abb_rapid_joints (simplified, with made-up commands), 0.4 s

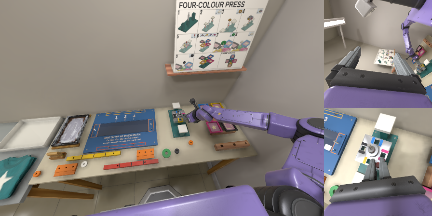R joints 93 66 62 113 50 39 23, 546 -235 931, 52 28 -80, 48 -88 0, 14. L joints 152 125 84 138 16 -74 80, 214 253 1434, 14 -97 20, 0 -20 -98, 94. Torso joints 825. Base. Head -8 49. Camera 127 -11 1539, 65 -10 -75, -15 -99 0
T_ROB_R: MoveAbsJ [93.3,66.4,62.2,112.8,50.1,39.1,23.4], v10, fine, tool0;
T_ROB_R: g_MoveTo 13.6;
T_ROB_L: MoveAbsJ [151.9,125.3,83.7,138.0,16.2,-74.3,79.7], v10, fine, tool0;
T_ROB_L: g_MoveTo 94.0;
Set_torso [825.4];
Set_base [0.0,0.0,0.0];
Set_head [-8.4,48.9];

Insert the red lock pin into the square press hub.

T_ROB_R: MoveAbsJ [93.0,66.3,62.2,112.6,49.8,38.8,23.7], v10, fine, tool0;
T_ROB_R: g_MoveTo 28.6;
